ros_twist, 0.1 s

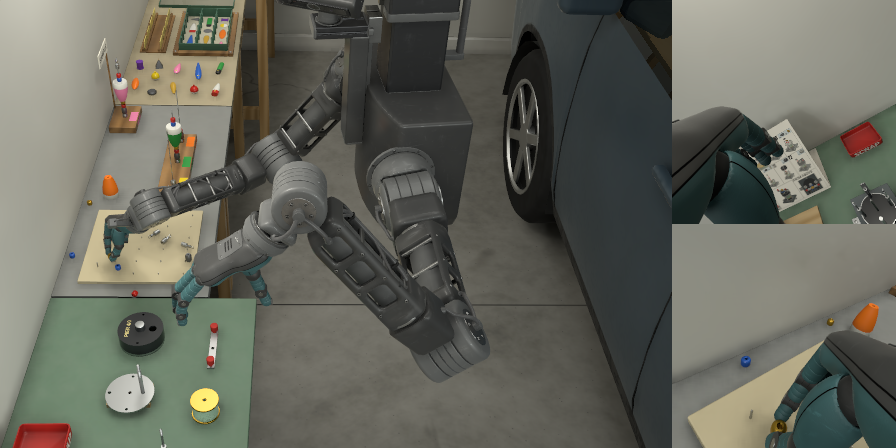R 650 -146 56, 31 14 -94, 39 -92 -1, 3, tips 15 33 124, 16 58 125, 6 44 70, -10 40 62. L 382 529 552, 0 0 -100, -100 0 0, 96, tips 15 12 123, 21 -106 124, 4 -106 125, -13 -107 122. Base. Camera 375 1339 1389, -14 -75 -65, -99 15 4

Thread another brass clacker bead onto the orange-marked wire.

right_twist: {linear: {x: -0.153, y: -0.166, z: 0.041}, angular: {x: 0.00, y: 0.00, z: 0.00}}
right_gripper: {position: 0.000}
right_thumb: {thumb_x: 0.000, thumb_y: 0.000, thumb_z: 0.000}
right_index: {index_x: 0.000, index_y: 0.000, index_z: 0.000}
right_middle: {middle_x: 0.000, middle_y: 0.000, middle_z: 0.000}
right_ring: {ring_x: 0.000, ring_y: 0.000, ring_z: 0.000}
left_twist: {linear: {x: 0.000, y: 0.000, z: 0.000}, angular: {x: 0.00, y: 0.00, z: 0.00}}
left_gripper: {position: 0.096}
left_thumb: {thumb_x: 0.000, thumb_y: 0.000, thumb_z: 0.000}
left_index: {index_x: 0.000, index_y: 0.000, index_z: 0.000}
left_middle: {middle_x: 0.000, middle_y: 0.000, middle_z: 0.000}
left_ring: {ring_x: 0.000, ring_y: 0.000, ring_z: 0.000}
cmd_vel: {linear: {x: 0.000, y: 0.000}, angular: {z: 0.00}}
